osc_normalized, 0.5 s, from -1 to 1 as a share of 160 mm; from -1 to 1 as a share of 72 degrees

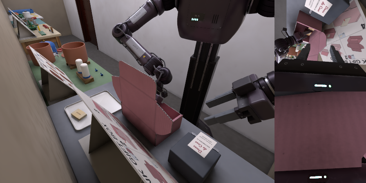R 510 -108 36, 72 -20 -67, 27 96 -1, 79. L 561 170 237, 14 -68 -72, 98 21 -1, 60. Base. Camera 900 181 510, -65 -49 -59, -59 81 -2

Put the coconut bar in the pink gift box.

[-0.100, -0.024, 0.434, 0.000, 0.001, 0.015, -0.43, 0.000, 0.000, 0.000, 0.000, 0.000, 0.000, -0.09, 0.000, 0.000, 0.000]
